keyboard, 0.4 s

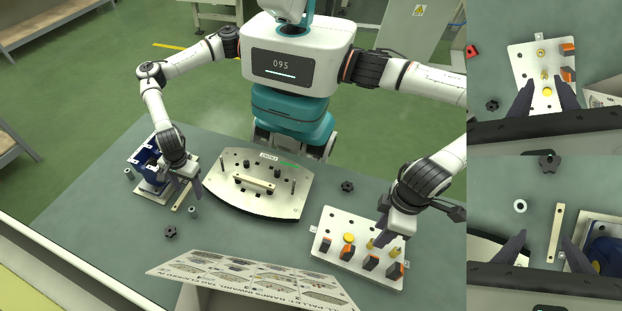R -224 753 505, 0 100 0, -91 0 42, 79. L 338 688 294, 0 100 0, -43 0 -90, 45. Base. Camera 796, -6 75 66, 100 8 0

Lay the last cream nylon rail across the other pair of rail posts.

R> f23 w1
